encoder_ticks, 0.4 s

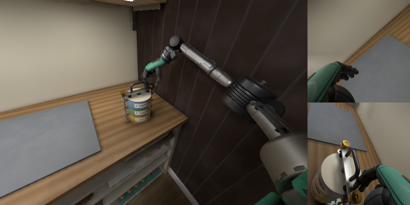R joints 94 40 -64 59 102 -82 -47, 636 -229 200, 0 0 -100, 43 90 0, 31, tips 15 24 124, 24 70 126, 7 70 126, -10 40 66, -21 39 60. L joints 100 84 -54 124 84 -97 46, 418 331 313, 0 0 -100, -98 -17 0, 96, tips 15 12 123, 21 -106 124, 4 -106 125, -13 -107 122, -28 -104 102. Torso joints 226. Base. Camera 150 -34 461, 74 -32 -59, -36 -93 5
3113,2501,1319,2716,3208,1116,1517,31,15,24,124,24,70,126,7,70,126,-10,40,66,-21,39,60,3187,3009,1439,3463,2999,944,2575,96,15,12,123,21,-106,124,4,-106,125,-13,-107,122,-28,-104,102,226,0,0,2048

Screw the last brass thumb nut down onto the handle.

3104,2544,1308,2809,3153,1179,1672,18,15,28,124,24,59,125,6,60,125,-10,40,66,-21,39,60,3187,3009,1439,3463,2998,944,2575,96,15,12,123,21,-106,124,4,-106,125,-13,-107,122,-28,-104,102,226,0,0,2048
